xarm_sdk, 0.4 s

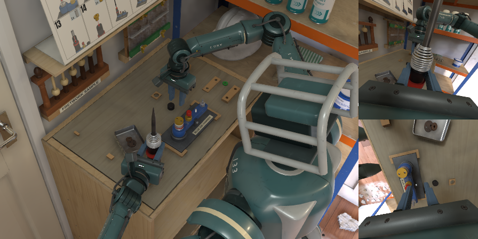R 475 -185 1033, -1 0 -100, 100 2 -1, 31. L 386 42 1088, 32 -94 -9, -95 -32 0, 35. Base. Camera -103 634 2101, 37 -54 -76, -80 -60 4
right.set_servo_cartesian([475.0, -185.4, 1033.4, -179.6, -0.3, 91.2])
right.set_gripper_position(237)
left.set_servo_cartesian([385.5, 42.1, 1088.1, -178.7, -84.7, -72.5])
left.set_gripper_position(268)
base.move(0.0, 0.0, 0.0)

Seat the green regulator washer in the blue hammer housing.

right.set_servo_cartesian([475.1, -183.6, 1033.6, -179.5, -0.1, 91.2])
left.set_servo_cartesian([385.6, 44.0, 1089.4, -179.1, -84.9, -72.1])
left.set_gripper_position(199)
base.move(10.5, 33.6, -0.8)
